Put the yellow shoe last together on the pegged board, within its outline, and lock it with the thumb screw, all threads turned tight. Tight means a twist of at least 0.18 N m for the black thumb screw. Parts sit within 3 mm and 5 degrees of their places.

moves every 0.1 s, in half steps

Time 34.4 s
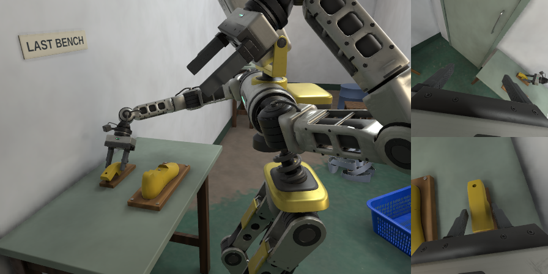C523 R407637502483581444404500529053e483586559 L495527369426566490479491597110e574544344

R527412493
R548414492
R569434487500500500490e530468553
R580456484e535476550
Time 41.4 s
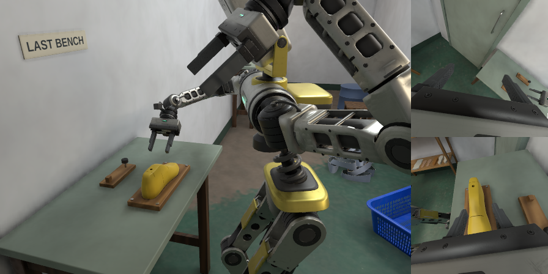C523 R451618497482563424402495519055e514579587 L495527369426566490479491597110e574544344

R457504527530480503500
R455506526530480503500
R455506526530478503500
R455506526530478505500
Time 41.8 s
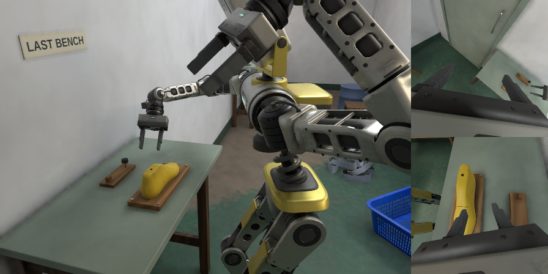C523 R442618502492578438400491502055e503578582 L495527369426566490479491597110e574544344

R454504528530480505500
R454504528532480505500
R454504528532480503500
R454502528530480503500
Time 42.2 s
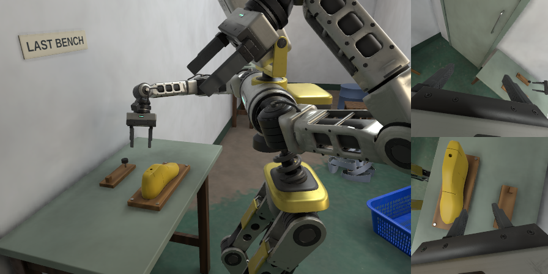C523 R432619508498590456402490485055e492575574 L495527369426566490479491597110e574544344

R454502528530480503500
R454502528530480505500
R454502528530478505500
R453502530530478505500
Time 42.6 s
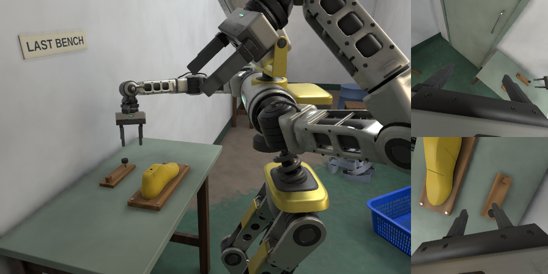C523 R424620514500597474405492470055e483571565 L495527369426566490479491597110e574544344

R454502528530480505500
R457504527528482504500
R465520521522486502500
R477536514516490503500
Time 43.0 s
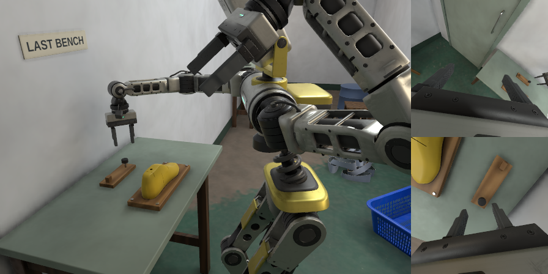C523 R414621520501600496411499454055e477569556 L495527369426566490479491597110e574544344

R489536507
R497524503
R500512500
hold
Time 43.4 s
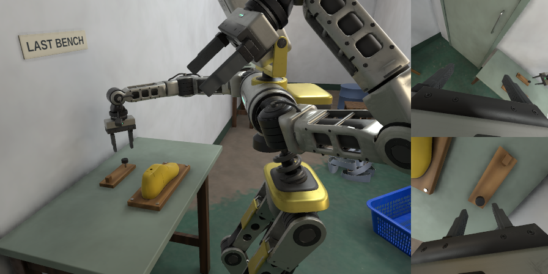C523 R412627521500600500412500452055e476571554 L495527369426566490479491597110e574544344

hold
R500502500
hold
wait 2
R500510500
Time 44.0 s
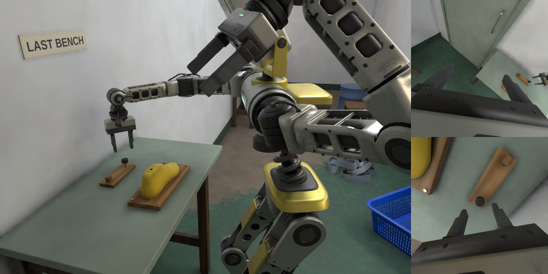C523 R412627521500600500412500453055e476571555 L495527369426566490479491597110e574544344

R499522498
R499538498
R498548499
R500548500
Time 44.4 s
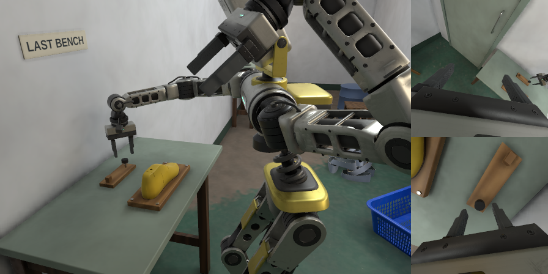C523 R412634521500600500412500453055e476574553 L495527369426566490479491597110e574544344

R500538500
R500526500
R500518500
R500510500
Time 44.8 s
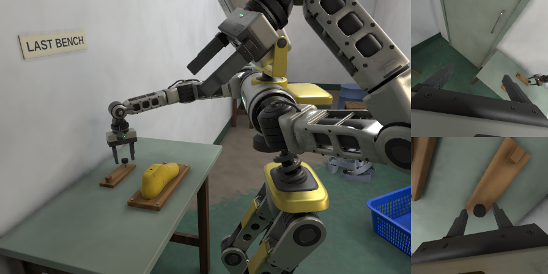C523 R412641521500600500412500453055e476577552 L495527369426566490479491597110e574544344

hold
hold
R500500500500500500460
R500500500500500500460
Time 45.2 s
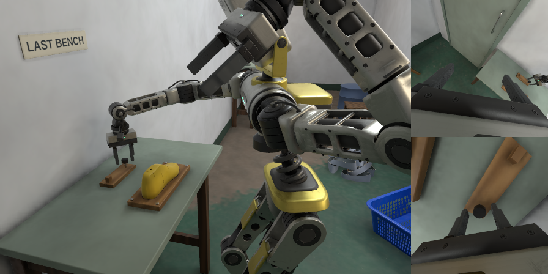C523 R412641521500600500412500453035e476577552 L495527369426566490479491597110e574544344

R500500500500500500465
hold
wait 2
R500488500
R500472500
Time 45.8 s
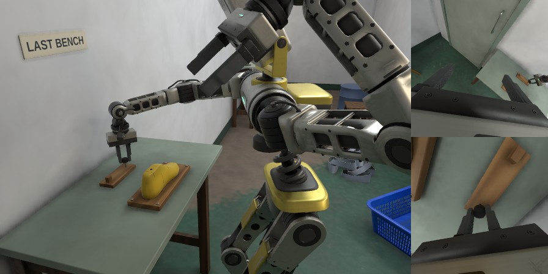C523 R412640521500600500412500453026e477577553 L495527369426566490479491597110e574544344

R501446498
R503426497
R507408490500496500500
R516402480500492500500
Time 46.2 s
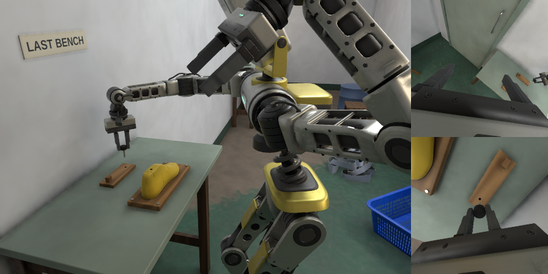C523 R413623519500600500413499451026e476570555 L495527369426566490479491597110e574544344

R530408463501486498500
R543422448501480498500
R554444433500476500500
R560464424500472500500
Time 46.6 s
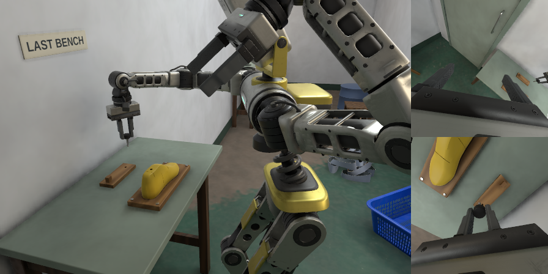C523 R421609509499600500420500440026e476563555 L495527369426566490479491597110e574544344

R565482417501470498500
R567492416501470498500
R567498416500470500500
R567498418498470499500
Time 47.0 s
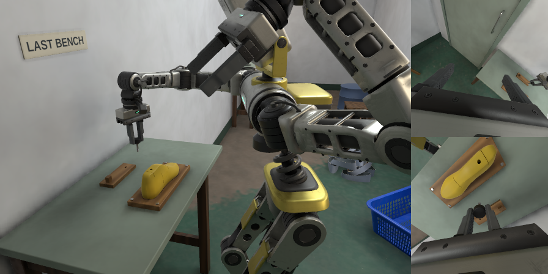C523 R435606492500600501435500424026e474563551 L495527369426566490479491597110e574544344

R564500419498470499500
R561500422501472498500
R551506436501478498500
R537512453500484500500
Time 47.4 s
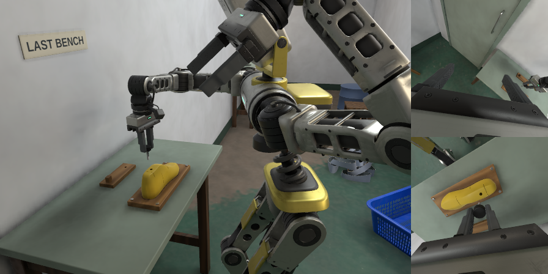C523 R448607474500600501453501412026e471563542 L495527369426566490479491597110e574544344

R522518475498490499500
R509516490
R500512500
hold
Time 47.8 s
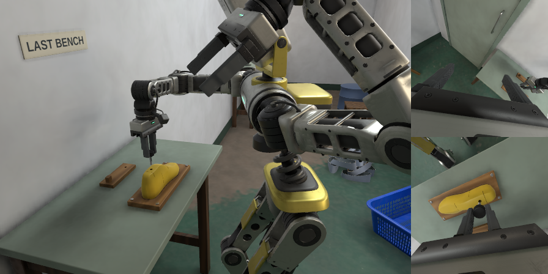C523 R450610472500600500455500411026e470565540 L495527369426566490479491597110e574544344

hold
R500500500
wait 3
R501510498
R499520498
R499524498
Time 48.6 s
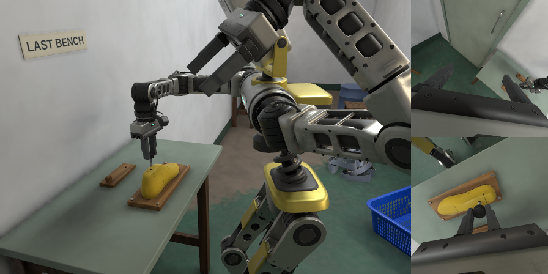C523 R450612472500600500455500411026e470566540 L495527369426566490479491597110e574544344

R498520499
R500520500
R500522500
R500526500
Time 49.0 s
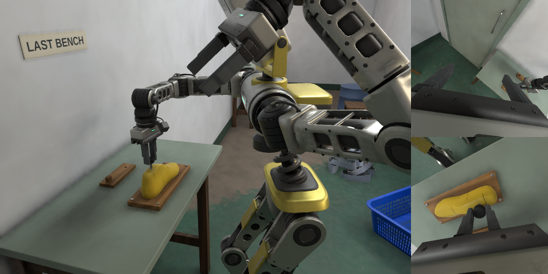C523 R450617472500600500455500411026e471568540 L495527369426566490479491597110e574544344

R500526500
R500522500
R500514500
R500508500
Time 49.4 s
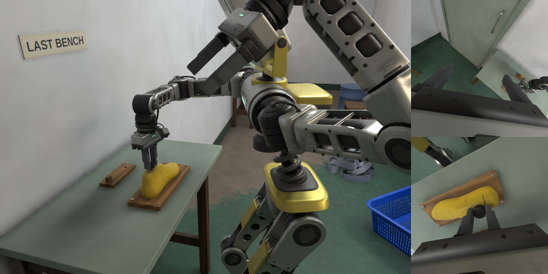C523 R450621472500600500455500411026e471570541 L495527369426566490479491597110e574544344

R500508500
hold
hold
R500508500500544500500
R500508500500586500500
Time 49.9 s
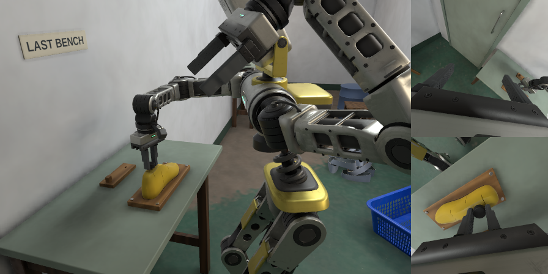C523 R450621472500600500445500416026e471571541 L495527369426566490479491597110e574544344

R500508500500604500500
R500508500500606500500
R500508500500606500500
R500508500500606500500
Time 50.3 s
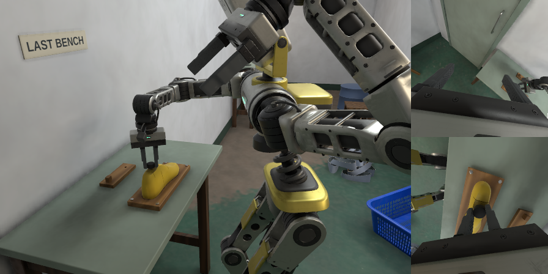C523 R450621472500600500401500486026e471572541 L495527369426566490479491597110e574544344

R500508500500606500500
R500508500500608500500
R500508500500608500500
R500508500500606500500e501504498
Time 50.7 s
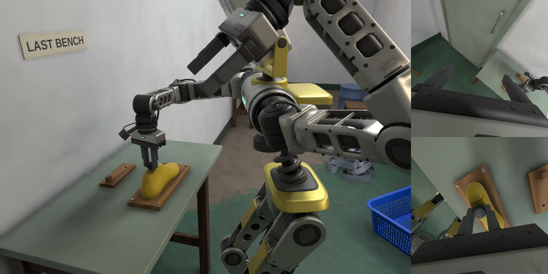C523 R449621472500600500420500559026e471574540 L495527369426566490479491597110e574544344

R500508500500606500500
R500508500500606500500
R500508500500606500500
R500508500500608500500
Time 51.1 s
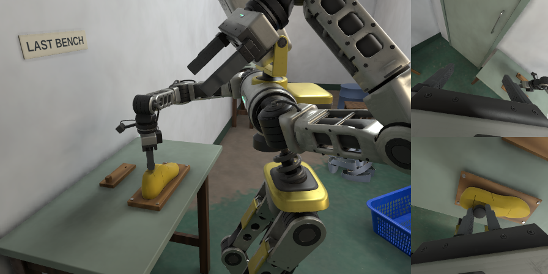C523 R449621472500600500483500599026e471575540 L495527369426566490479491597110e574544344

R501508498500608500500
R501508498500606500500
R501508498498606499500
R501508498498606499500
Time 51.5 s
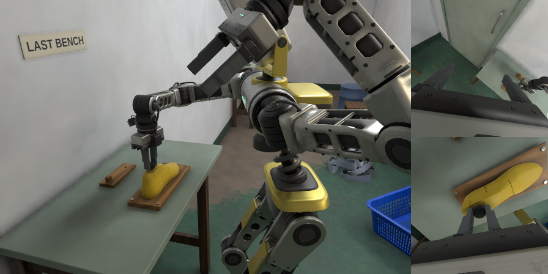C523 R449621472500600500557500582026e472577540 L495527369426566490479491597110e574544344

R501508498500606500500
R501508498500608500500
R501508498498608499500
R501508498498600499500
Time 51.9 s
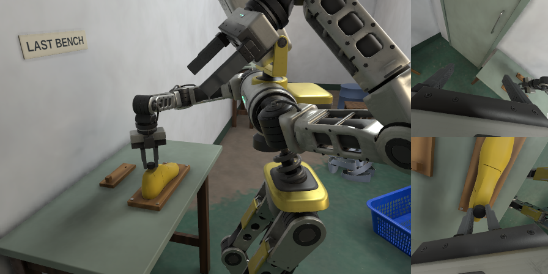C523 R450621472500600500598500520026e472580539 L495527369426566490479491597110e574544344

R501508498500564500500
hold
hold
hold
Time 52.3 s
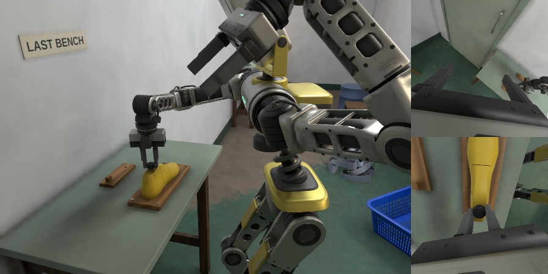C523 R450621472500600500600500501026e472581538 L495527369426566490479491597110e574544344

R501508498500456500510
R501508498500410500509
R501508498500388500500
R500500500498388499500
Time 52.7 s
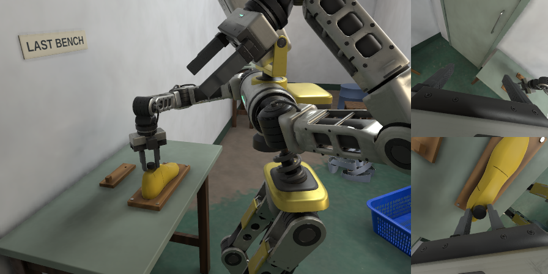C523 R450622471500600500581500559035e472579539 L495527369426566490479491597110e574544344

R499498502500388500500
R500500500500388500500
R500500500500388500500
R500500500500388500500
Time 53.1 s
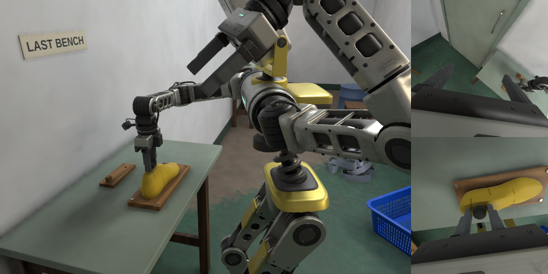C523 R450622472500600500512500599035e472576540 L495527369426566490479491597110e574544344

R500500500500388500500
R500500500500388500500
R500500500500390500500
R500500500500390500500
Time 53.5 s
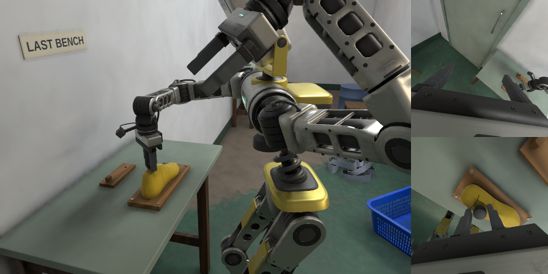C523 R450622472500600500436500577035e471574540 L495527369426566490479491597110e574544344

R500500500500388500500
R500500500500388500500
R500500500500388500500
R500500500500388500500
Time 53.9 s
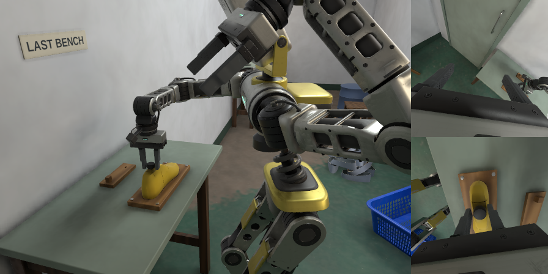C523 R450622472500600500400500506035e471572540 L495527369426566490479491597110e574544344

R500500500500388500500
R500500500500388500500
R500500500501388498500
R500500500501388498500
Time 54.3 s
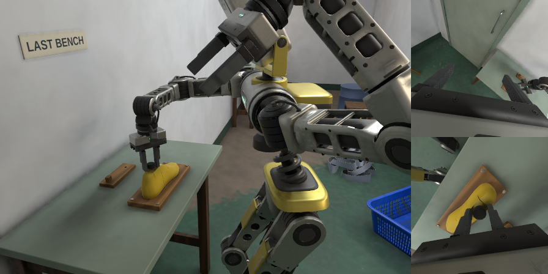C523 R450622472500600500428500431035e471570541 L495527369426566490479491597110e574544344

R500500500500388500500
R500500500500388500500
R500500500500388500500
R500500500500388500500
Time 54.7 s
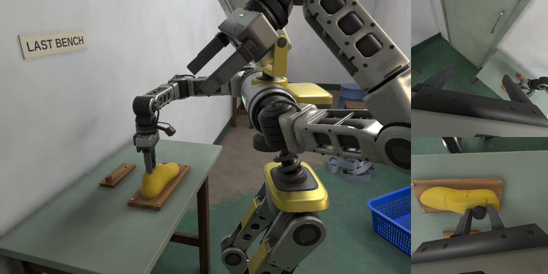C523 R450622472500600500501500400035e471569541 L495527369426566490479491597110e574544344

R500500500500388500500
R500500500500388500500
R500500500500388500500
R500500500500404500465
